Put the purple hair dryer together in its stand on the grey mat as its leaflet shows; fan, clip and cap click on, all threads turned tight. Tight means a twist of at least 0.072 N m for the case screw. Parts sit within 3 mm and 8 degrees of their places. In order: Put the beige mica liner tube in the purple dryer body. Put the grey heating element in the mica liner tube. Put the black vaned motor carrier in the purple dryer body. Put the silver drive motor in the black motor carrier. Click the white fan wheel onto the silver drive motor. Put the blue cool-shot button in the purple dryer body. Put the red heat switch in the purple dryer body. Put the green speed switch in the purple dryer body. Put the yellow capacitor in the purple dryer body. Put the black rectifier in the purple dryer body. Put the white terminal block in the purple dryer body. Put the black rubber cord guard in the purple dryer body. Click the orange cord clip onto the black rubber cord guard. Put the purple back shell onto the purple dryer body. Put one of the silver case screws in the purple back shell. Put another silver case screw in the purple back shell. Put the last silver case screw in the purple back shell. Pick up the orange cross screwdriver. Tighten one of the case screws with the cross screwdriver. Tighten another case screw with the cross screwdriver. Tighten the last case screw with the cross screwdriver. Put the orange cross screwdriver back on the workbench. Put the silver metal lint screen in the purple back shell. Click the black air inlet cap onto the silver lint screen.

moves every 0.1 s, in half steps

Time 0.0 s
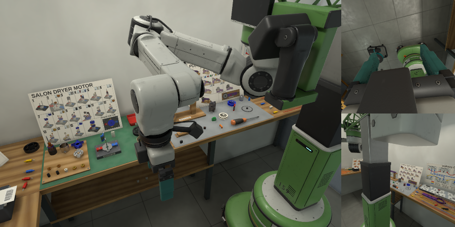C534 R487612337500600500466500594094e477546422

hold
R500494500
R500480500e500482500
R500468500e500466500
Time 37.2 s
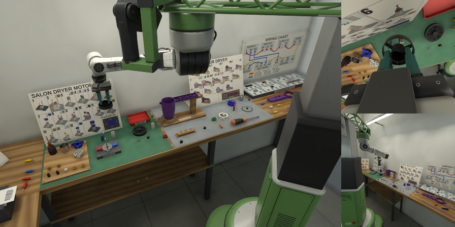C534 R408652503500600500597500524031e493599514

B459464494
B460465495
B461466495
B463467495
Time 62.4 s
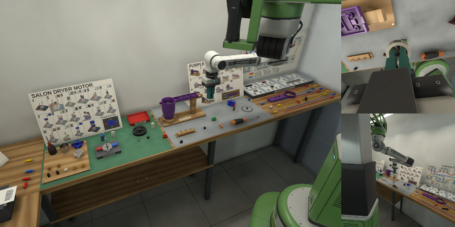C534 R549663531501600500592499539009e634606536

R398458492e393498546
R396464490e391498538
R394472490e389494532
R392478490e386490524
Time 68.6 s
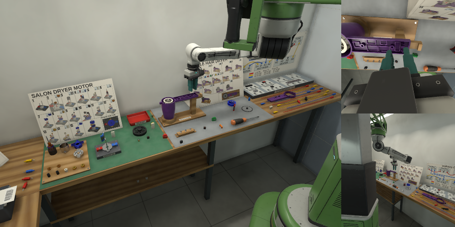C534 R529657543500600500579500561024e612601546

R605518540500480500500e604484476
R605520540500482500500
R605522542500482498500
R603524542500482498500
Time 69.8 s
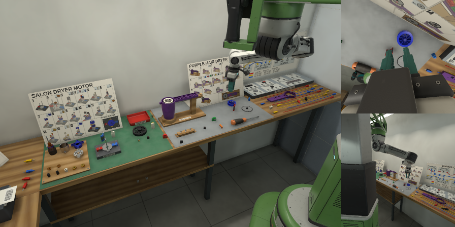C534 R595674569500600499549501587024e661592522

R601534540500480500500
R601534540500480500500
R599536540502482500500e518492482
R597540538502482500500
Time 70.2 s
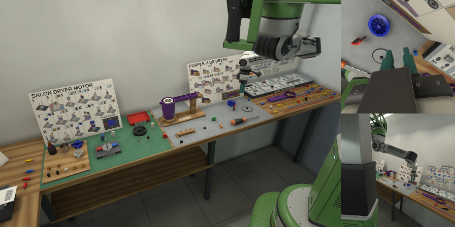C534 R616682578499600500536501593024e666590516

R593540538502482498500
R575538529500486498500
R548532519500490500500
R524518510
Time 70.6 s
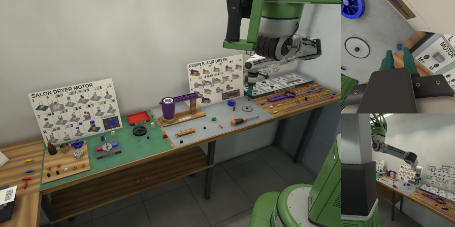C534 R629689583500600499527501596024e666592515

hold
hold
hold
R500524500500496500500
R500548500500492498500
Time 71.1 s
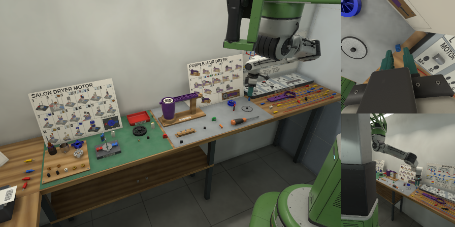C534 R630693583500600499525501597024e665593515

R500550500500492498500
R500534500
R500516500
hold
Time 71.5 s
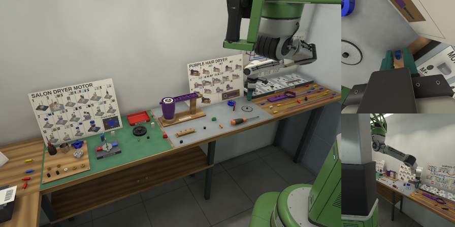C534 R630699583501600500523500597024e663598516

hold
R500498498500500500476
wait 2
R500500500
hold
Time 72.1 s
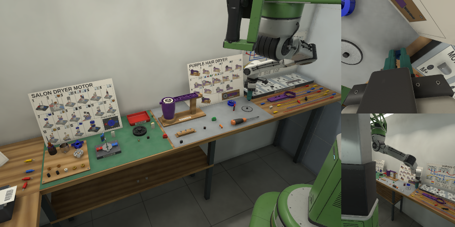C534 R630699583501600500523500597012e663598516

hold
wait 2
R496472498500498500500e510476500
R488440496500496500500e518458498
R470420489500492500500e520450498
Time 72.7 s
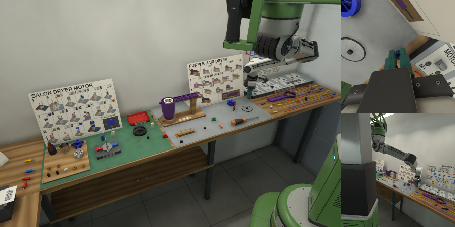C534 R629693583501600500521500598012e665594516

R448416479500488502500e516450502
R429422471500486500500
R417432466498486500500
R407444464498486500500
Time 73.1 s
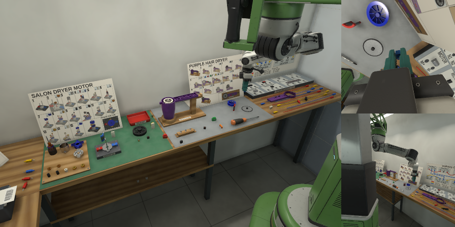C534 R615677577501600500512500599012e667585517

R405452462500488500500
R403456462500488500500
R401460460498486502500
R399466460498486502500e465486541
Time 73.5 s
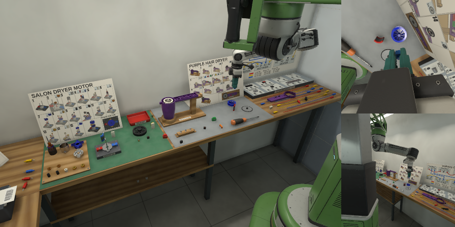C534 R595667569500600500503500600012e662582523

R399468460500488500500e457490545
R399470460500488500500e449498547
R399474458500486500500e443504547
R397476458500486500500e437502549
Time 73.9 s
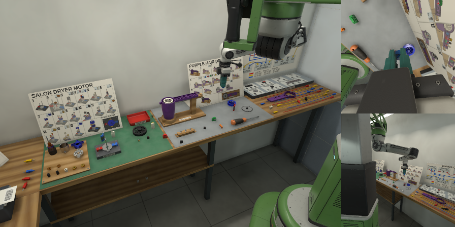C534 R573661560501600500493500600012e652581533

R397478458500486500500e429502549
R397480458498486500500e423506548
R397480458498486502500e417508544
R397484458500488502500e411504542
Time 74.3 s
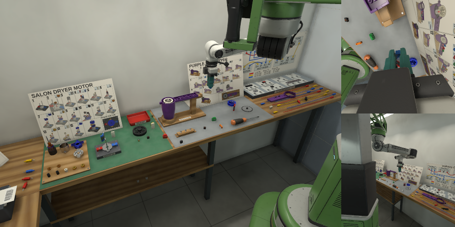C534 R552657551500600500483500599012e635582543

R395484458500488500500
R395486458500486500500
R395488458500486500500
R397492458500488502500
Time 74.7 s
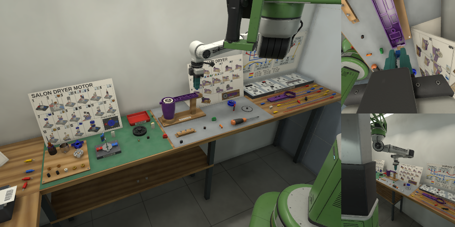C534 R529654543501600500474500596012e614583550

R395494458500488502500
R397498458500486500500
R401500460500486500500e394498502
R421506468500490502500
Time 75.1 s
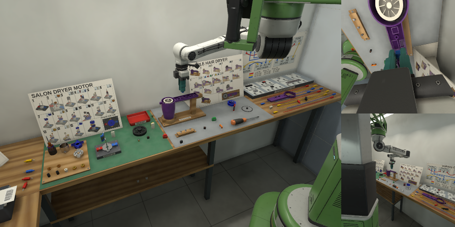C534 R508654534501600500464500593012e591584552

R446512479500494502500
R472516489
R490514496
R500508500
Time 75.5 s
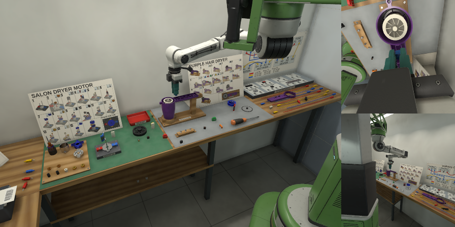C534 R500656531500600500462500592012e583586551

hold
hold
hold
R502516500
R502530500
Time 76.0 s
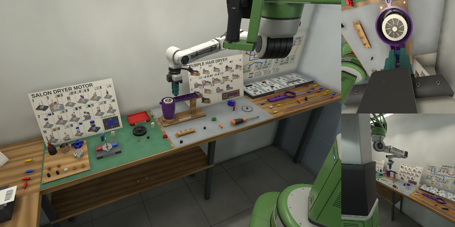C534 R500658531500600500462500592012e583587551

R502530500
R500520502
R500516500
R500514500
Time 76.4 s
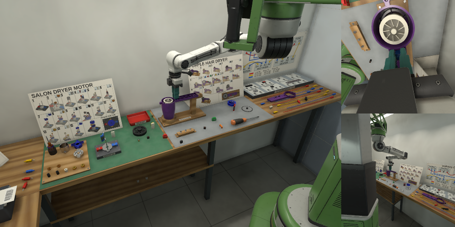C534 R500663531500600500462500593012e583590550

R500508500
hold
hold
R500502500500498500510
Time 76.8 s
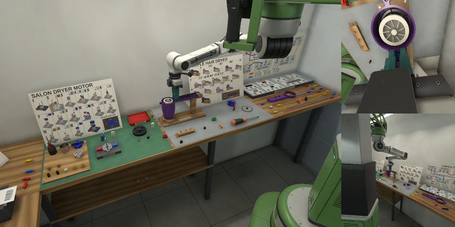C534 R500664531500600500462500592012e583591550

R500502500500498500505
hold
R500500500
R500486500
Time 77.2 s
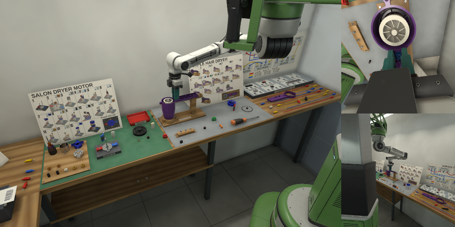C534 R501664531500600500461500592017e583591550

R500466500
R496456486500502500500
R487460460500506500500e476480500
R477472434500510500508e458490495
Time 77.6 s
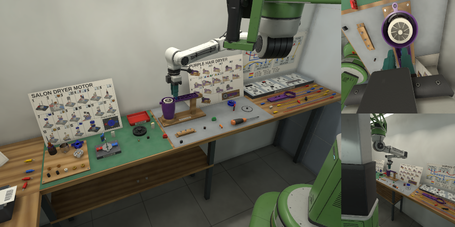C534 R498656526500600500464500593017e581587550

R470490415500510500500e446504489
R466508403500510500500
R464522403500512500500
R466534409500512500500
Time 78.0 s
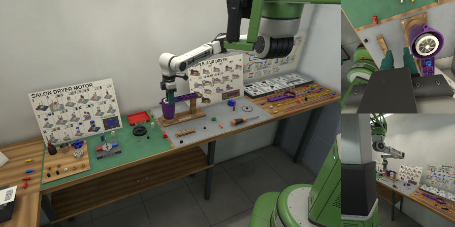C534 R491659506500600500472500596025e569591547

R470548413500512500500
R472562421500512500500e445544463
R475574432500512500500e455548461
R481584446500510500500e467552461
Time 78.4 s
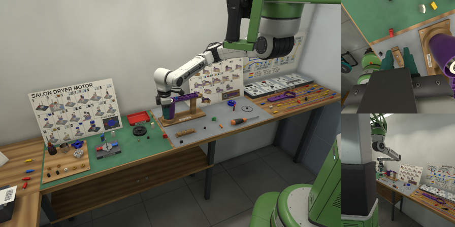C534 R486673490501600501480500598025e557600539

R487590460500510502500e481556462
R492584476500510502500e491548470
R496566488498508500500
R500540496500504500500
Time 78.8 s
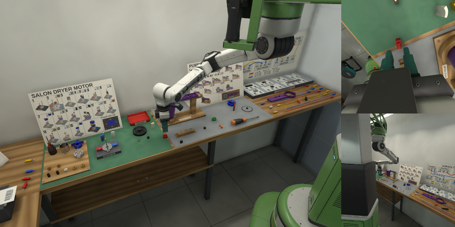C534 R484689486501600500486500599025e554610532

R500516500500502502500
hold
hold
hold
R500524502500502500500
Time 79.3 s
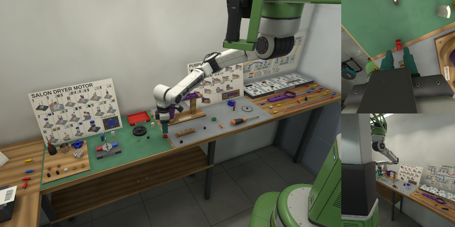C534 R484690486500600500487500599025e554612531

R498546504
R498548502500502500500
R500532502
R500518500
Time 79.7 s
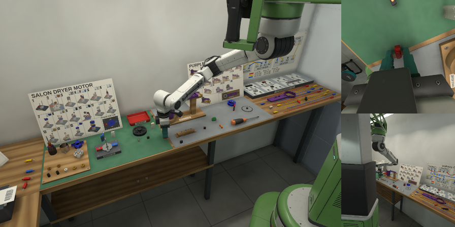C534 R484698486500600500488500599025e555616529

R500506500
hold
R500498500500500500475
hold
hold
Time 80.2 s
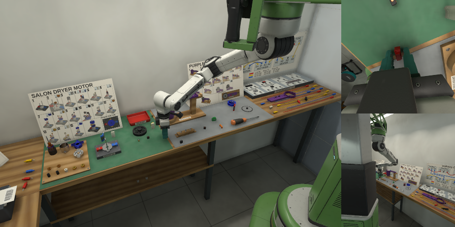C534 R484699486500600500488500599024e555616528

hold
hold
hold
hold
hold
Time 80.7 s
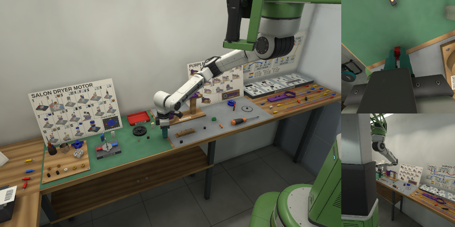C534 R484699486500600500488500599012e555616528

R502472502500498500500
R504442504500496500500e500468522
R508418514500494500500e505452534
R514406522500490500500e513446540
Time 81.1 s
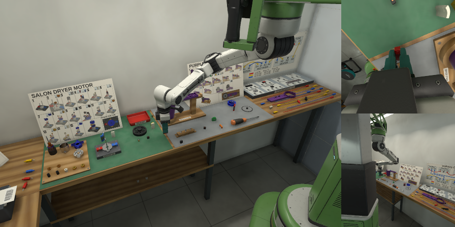C534 R485689488500600500486500599012e555611533

R521404536500488500500e525444544
R527408547500488498500e535444543
R535418559500490498500e547444543
R539426567498490498500
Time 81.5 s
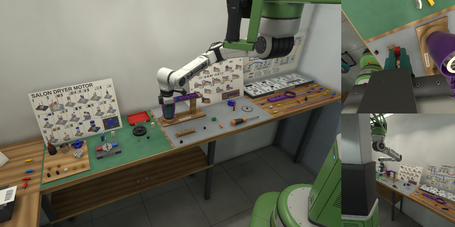C534 R490670497500600500478500597012e563599542

R543436573500488498500
R546444577500488500500
R550452581500490500500
R552460587500490498500e579456526
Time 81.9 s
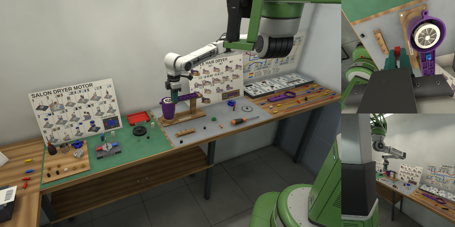C534 R500658513500600500470500595012e578590549

R552472587500490498500e576460520
R550482583500490500500e570470513
R539498567500492500500
R527512545500494500500
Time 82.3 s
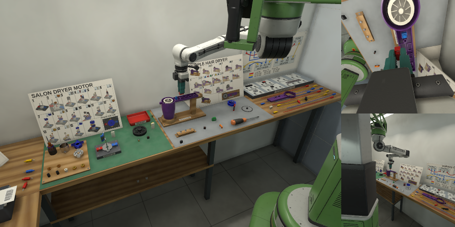C534 R510654530500600500463500593012e592583552

R512518522
R504516508
R500510500
hold
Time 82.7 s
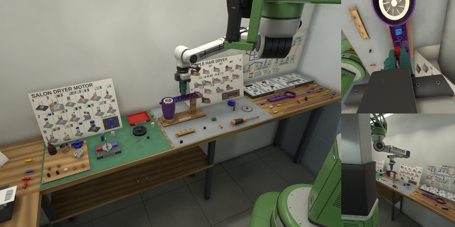C534 R511657533500600500462500592012e594585552

hold
R500514500
R498528498
R498530498502498500500
